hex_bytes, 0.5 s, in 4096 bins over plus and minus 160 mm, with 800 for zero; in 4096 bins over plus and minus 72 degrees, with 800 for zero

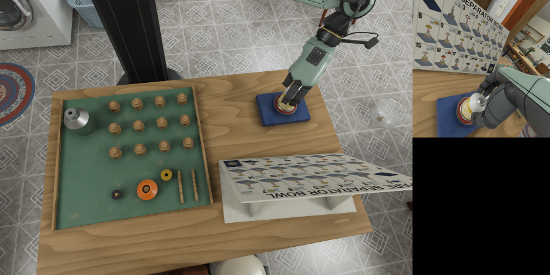R 317 589 377, 0 100 0, -60 0 -80, 49, tips 19 21 149, 31 89 150, 8 89 150, -13 52 67. Base. Camera 707, 6 94 35, 100 -6 0

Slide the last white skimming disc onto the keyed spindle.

7FC80986D7FF7FD7E0B458037F67FF8057F67FC7FA803802800800800800800800
